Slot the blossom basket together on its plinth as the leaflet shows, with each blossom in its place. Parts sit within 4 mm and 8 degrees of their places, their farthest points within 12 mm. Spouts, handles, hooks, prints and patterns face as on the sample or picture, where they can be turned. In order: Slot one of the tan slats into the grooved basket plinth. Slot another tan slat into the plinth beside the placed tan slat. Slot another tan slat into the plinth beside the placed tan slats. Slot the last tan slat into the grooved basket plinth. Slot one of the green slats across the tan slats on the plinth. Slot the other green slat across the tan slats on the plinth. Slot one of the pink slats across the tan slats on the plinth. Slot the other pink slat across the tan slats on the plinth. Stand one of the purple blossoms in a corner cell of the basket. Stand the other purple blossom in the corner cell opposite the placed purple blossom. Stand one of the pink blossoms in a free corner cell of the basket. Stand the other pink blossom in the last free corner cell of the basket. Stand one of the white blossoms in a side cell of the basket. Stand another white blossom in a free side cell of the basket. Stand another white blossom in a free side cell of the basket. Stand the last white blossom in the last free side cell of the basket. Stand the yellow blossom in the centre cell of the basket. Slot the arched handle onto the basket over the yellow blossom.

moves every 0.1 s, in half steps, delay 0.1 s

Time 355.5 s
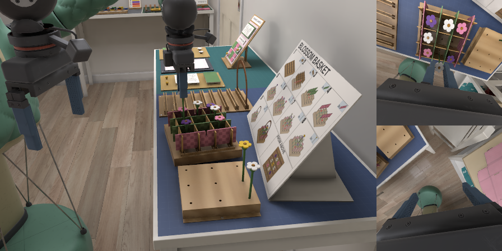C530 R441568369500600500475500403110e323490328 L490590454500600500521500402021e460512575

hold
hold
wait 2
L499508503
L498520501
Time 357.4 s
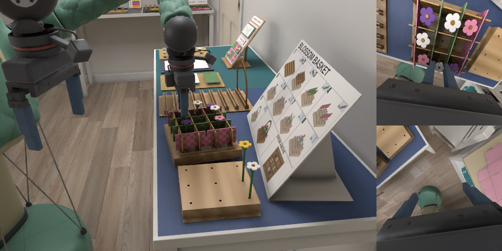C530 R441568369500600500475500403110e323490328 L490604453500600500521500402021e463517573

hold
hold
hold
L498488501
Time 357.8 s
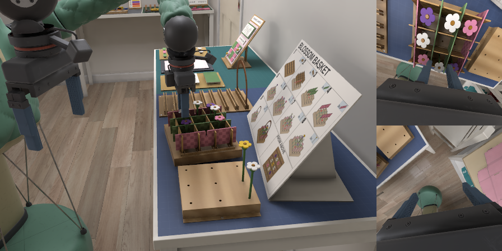C530 R441568369500600500475500403110e323490328 L491604453500600500521500402036e463517573

L498472501
L508458486
L523452459498502501503e505494448
L539458429498504501500
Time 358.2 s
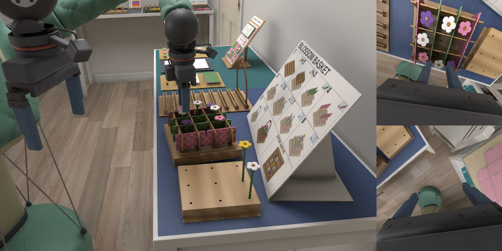C530 R441568369500600500475500403110e323490328 L492598451500600500521500402036e462516573

L550470409500506500500
L556484403499506498500
L557488398499506498500e516528376
L557490400499504498500e510530372
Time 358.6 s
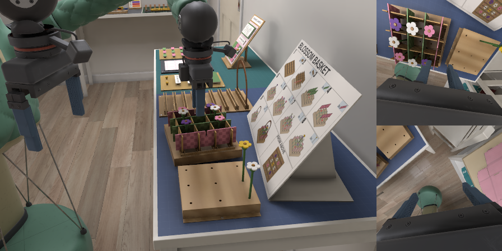C530 R441568369500600500475500403110e323490328 L502593433500600500517500402039e464517555

L557488398499504498500e506538367
L557490400499506498500e502548368
L557490400499506498500e495550362
L557494398499506498500e488558350
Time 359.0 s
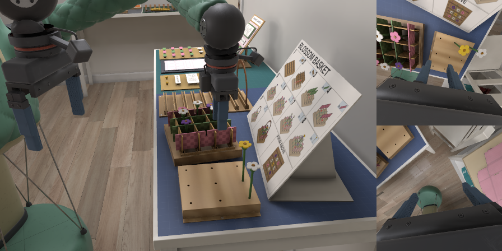C530 R441568369500600500475500403110e323489328 L514591412500600500514500401039e465522532

L557500400499504498500e478566345
L549512412499504498500e474574353
L537526436499504498500e476572378
L522532463
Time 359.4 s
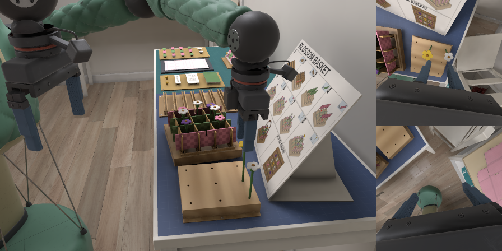C530 R441568369500600500475500403110e323489328 L525593392499600501511501401039e461532504

L510526487
L502514499
hold
hold
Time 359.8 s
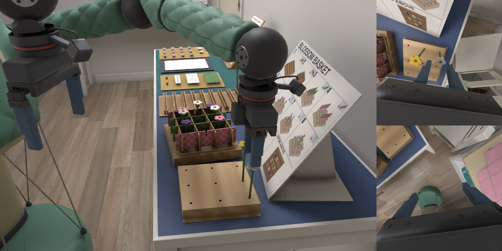C530 R441568369500600500475500403110e323489328 L527598388500600500510500400039e459538496

hold
hold
L501512504
L501524504
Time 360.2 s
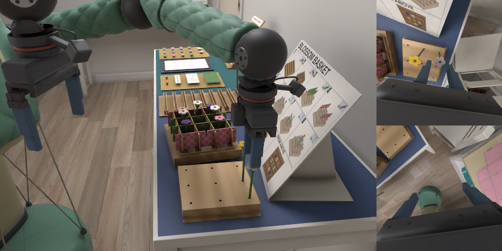C530 R441568369500600500475500403110e323489328 L527598388500600500510500400039e459538496

L501528504
L499522503
L497512503
hold
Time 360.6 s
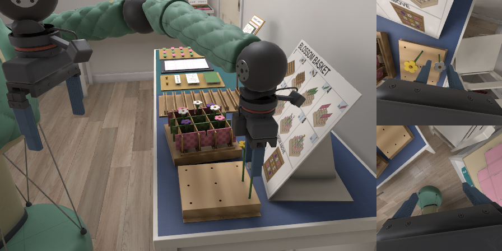C530 R441568369500600500475500403110e323489328 L528604388500600500510500400039e460541496

hold
L497496503500500500497
hold
L499498503500500500497
hold
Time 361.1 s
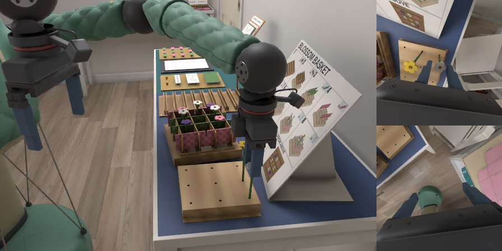C530 R441568369500600500475500403110e323489328 L528604388500600500510500400036e460541496

L497496503500500500497
hold
L497496503498500501497
hold
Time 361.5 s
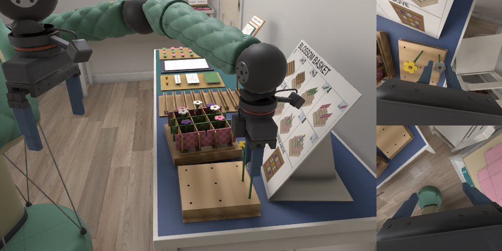C530 R441568369500600500475500403110e323489328 L528604388500600500510500400031e460541496

L499498503500500500497
hold
hold
hold
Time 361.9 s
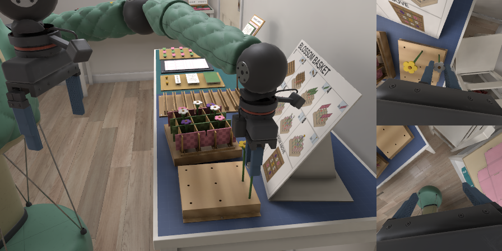C530 R441568369500600500475500403110e323489328 L528604388500600500510500400026e460542496

L498496505499500498497
L498496505499500498496
L497496503500500500508
hold
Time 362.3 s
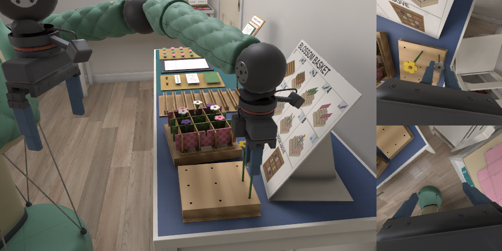C530 R441568369500600500475500403110e323489328 L528604388500600500510500400024e460541497

L496498501500500500508
L499498503500500500509
hold
hold
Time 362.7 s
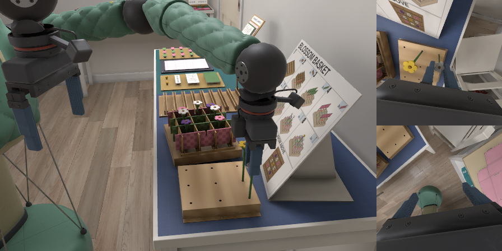C530 R441568369500600500475500403110e323489328 L528604388500600500510500400023e460542496

hold
L498496505
hold
L497496503
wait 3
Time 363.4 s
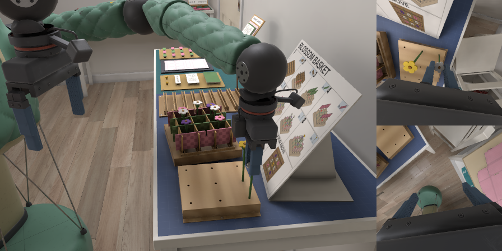C530 R441568369500600500475500403110e323489328 L528604388500600500510500400023e460542496

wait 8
L497482503e488508475
L497466503
L497450503
L490444508
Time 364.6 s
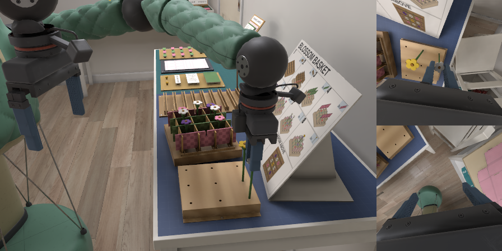C530 R441568369500600500475500403110e323489328 L528601388500600500510500400023e460539496

L472442526499498498500
L447446547500496500500e509456557
L428454567498496501500e515446587
L417464580499496503500e513448598
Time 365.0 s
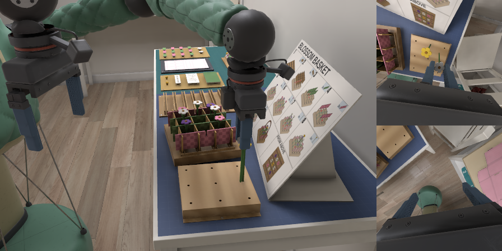C530 R441568369500600500475500403110e323489328 L521590394501600500511500401023e461531504

L422472591501494502500e511458603
L431474598501494502500e509464604
L447474607501494502500e505470606
L464474615501494502500e503478606
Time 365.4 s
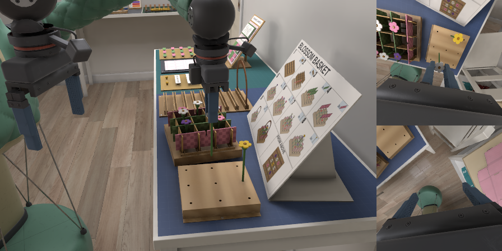C530 R441568369500600500475500403110e323489328 L506585412501600500515500401023e463518528

L480474619501494502500e500484603
L494476621501494502500e498490600
L504490608501494502500e499500584
L509506593
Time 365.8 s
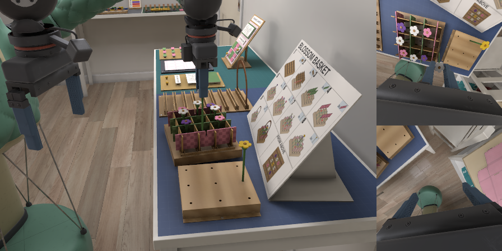C530 R441568369500600500475500403110e323489328 L503580435500600500519500402023e462512552

L505534556500498500500
L502552527
L498548507
L500526504e508516488
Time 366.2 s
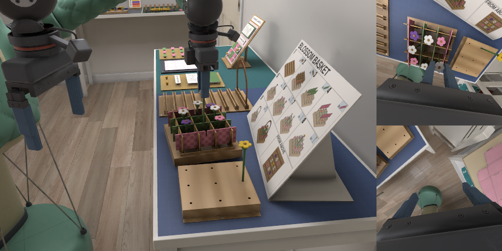C530 R441568369500600500475500403110e323490328 L504588445500600500521500402023e463515564

L497508503
hold
hold
L499498503
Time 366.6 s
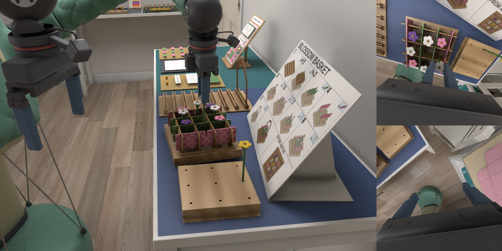C530 R441568369500600500475500403110e323490328 L504590445500600500521500402023e463515564

hold
hold
hold
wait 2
L497508503
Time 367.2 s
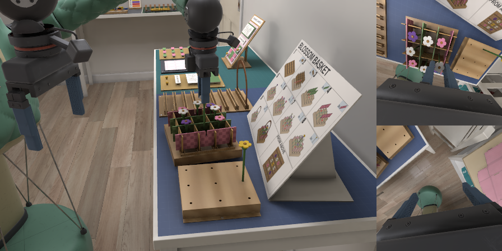C530 R441568369500600500475500403110e323490328 L504590445500600500521500402023e463515564

L497520503
L498530501
L498532501500498500500
L499528503
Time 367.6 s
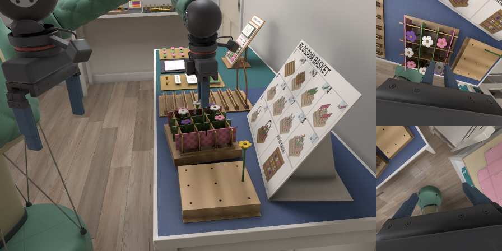C530 R441568369500600500475500403110e323490328 L504594445500600500521500402023e464517564

L499520503
L499518503
L497520503e509516486
L497522503e509516486
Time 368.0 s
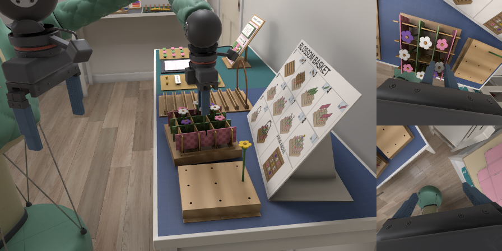C530 R441568369500600500475500403110e323490328 L504600445500600500521500402023e465520564

L499520503e509516484
L499512503
hold
hold
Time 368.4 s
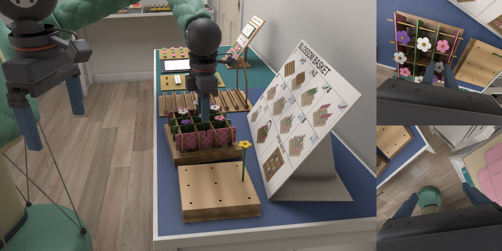C530 R441568369500600500475500403110e323490328 L504604445500600500521500402023e465521563

hold
hold
L499498503500500500513
hold
hold
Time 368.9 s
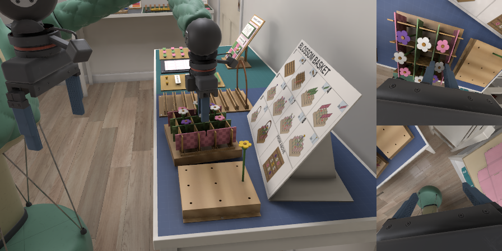C530 R441568369500600500475500403110e323489328 L504604445500600500521500402023e465521563

L498496501
L498486501
L498470501
L506454487500502500500
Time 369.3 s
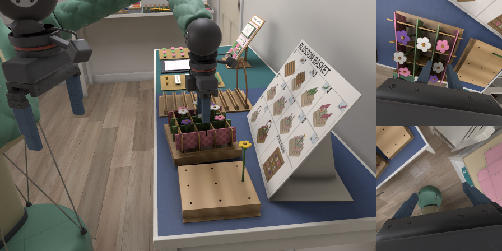C530 R441568369500600500475500403110e323489328 L504604445500600500521500402036e465521563

L520446462500504500500
L534448433500506500503e506504416
L545458411500506500500e507512388
L549470401500508500500e507524375
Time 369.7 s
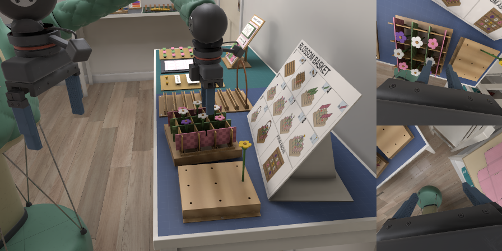C530 R441568369500600500475500403110e323490328 L508594438500600500519500402038e465519556

L551476400500508500500e504534369
L552478402499508498500e499538367
L549482406499508498500e494544365
L542496417499508498500e491550374
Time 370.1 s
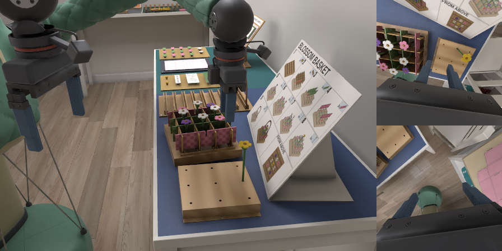C530 R441568369500600500475500403110e323489328 L519589417499600500514501401039e465522532

L530518441e493552402
L517530467499502498500
L506526489
L501514502
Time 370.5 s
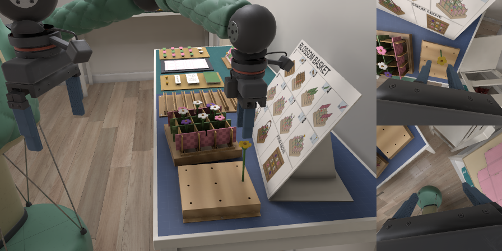C530 R441568369500600500475500403110e323489328 L525592403499600501510501401039e464529515

hold
L499498503
hold
hold
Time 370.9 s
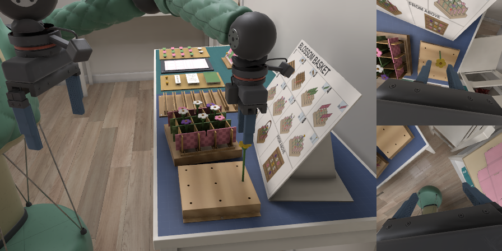C530 R441568369500600500475500403110e323489328 L526594403500600500510500400039e464530515

L498510501
L497522499
L498528501
L498522501
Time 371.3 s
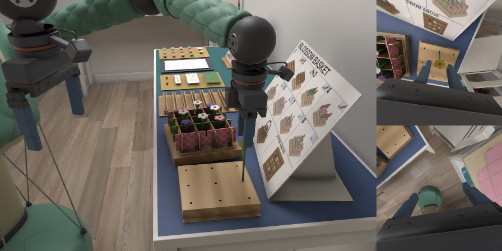C530 R441568369500600500475500403110e323489328 L526597403500600500510500400039e464532514

L497514503
hold
hold
L499494503500500500497
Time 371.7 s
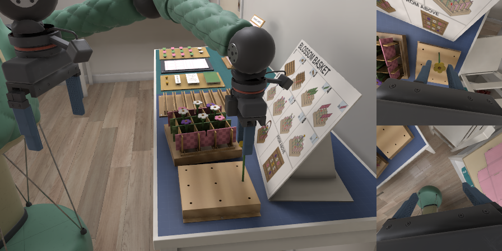C530 R441568369500600500475500403110e323489328 L526601403500600500510500400039e465534515

L499496503500500500496
hold
L497498503500500500497
hold
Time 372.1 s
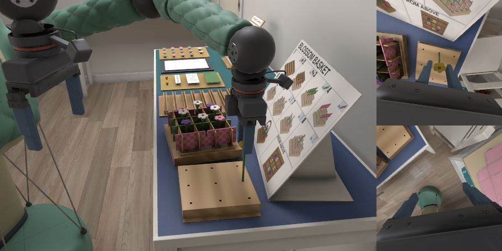C530 R441568369500600500475500403110e323489328 L526600403500600500510500400035e465534514

L497496503500500500497
hold
L499496503497500499497
hold
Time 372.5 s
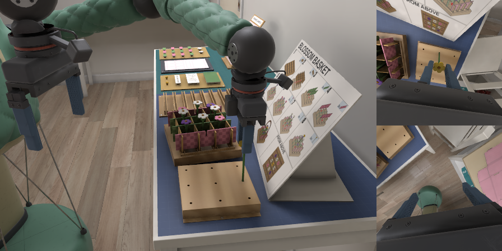C530 R441568369500600500475500403110e323489328 L525600403500600500510501400029e465534514

L499496503500500500500
L498496501500500500497
hold
L497498503500500500500
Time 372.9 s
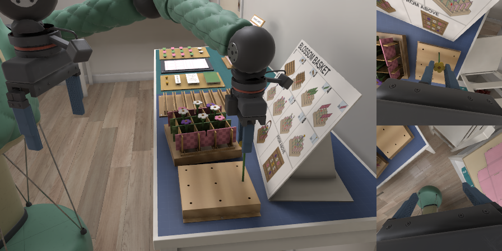C530 R441568369500600500475500403110e323489328 L526600402500600500510500400026e465534515

hold
L497498503500500500497
L499496503500500500496
L499496503500500500508e496510478
hold
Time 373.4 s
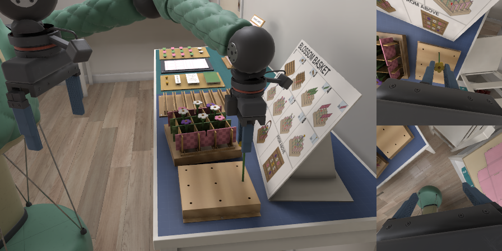C530 R441568369500600500475500403110e323489328 L526600403500600500510500400023e465534515

L497496503500500500508
L499498503500500500509
hold
hold
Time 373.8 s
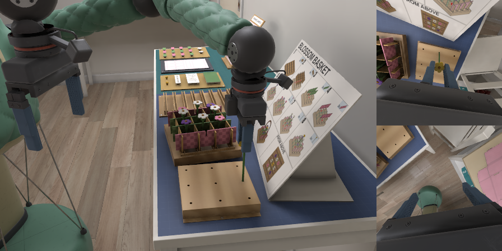C530 R441568369500600500475500403110e323489328 L526600403500600500510500400022e465533514

hold
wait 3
L497484503
L497470503
L497454503
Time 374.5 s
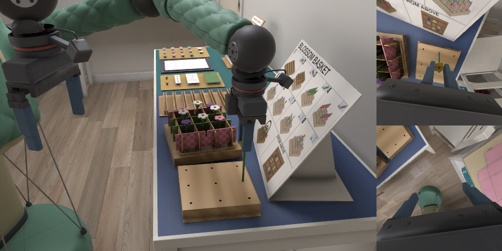C530 R441568369500600500475500403110e323489328 L526599403500600500510500400022e465533514

L498446505
L495428510e490484485
L489414521e488470498
L478410543500498500500e491460527
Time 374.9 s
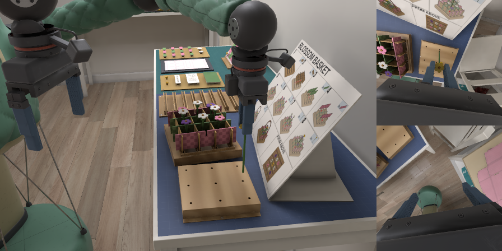C530 R441568369500600500475500403110e323489328 L525587404500600500510500400022e463528515

L470418566500496500500e497460553
L465438585500494500500e501464579
L458454596500494500500e502468592
L455468599501494502500e499474595
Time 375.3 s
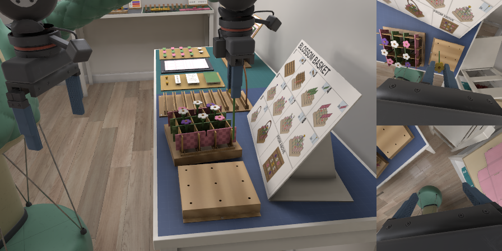C530 R441568369500600500475500403110e323489328 L519572417501600500513500401022e462517529

L453472600501494502500e496478594
L453476600501494502500e494482595
L452476603501494502500e491484596
L453492600499494503500e491494592
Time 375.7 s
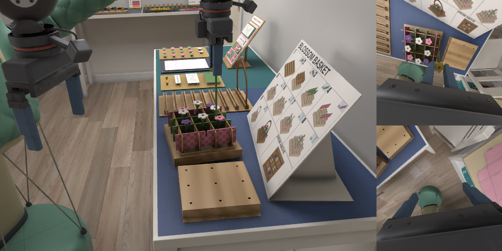C530 R441568369500600500475500403110e323489328 L510567437501600500517500401022e461509552

L457510592498494501500
L467546573500496500500
L477570550
L487582527501498502500e518536512
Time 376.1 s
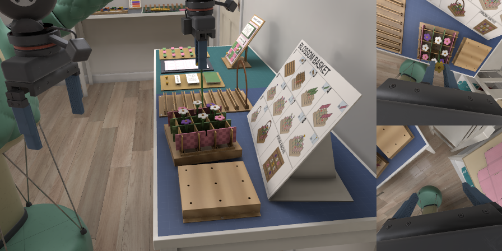C530 R441567369500600500475500403110e323490328 L502572454501600500520499402022e458508572

L495570510e516530498
L497548503
L497526503
L497506503
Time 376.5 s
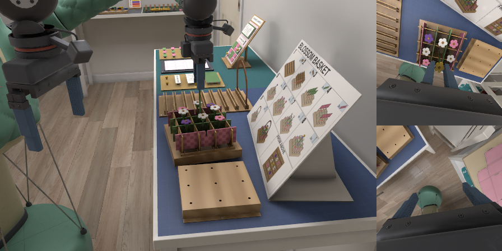C530 R441568369500600500475500403110e323490328 L502586456500600500521500402022e460513575

hold
hold
hold
hold
hold
